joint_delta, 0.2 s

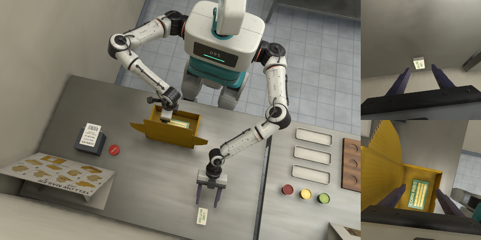R joints 110 29 -108 107 100 -85 -27, 427 -135 974, 3 -15 -99, -98 -20 0, 102. L joints 99 20 -124 70 63 -47 81, 729 200 915, 65 14 -74, -20 98 0, 73. Torso joints 374. Base. Camera 872 119 2272, -33 -13 -93, -37 93 0

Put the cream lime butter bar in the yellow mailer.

R518605474530486502390495 B500500500
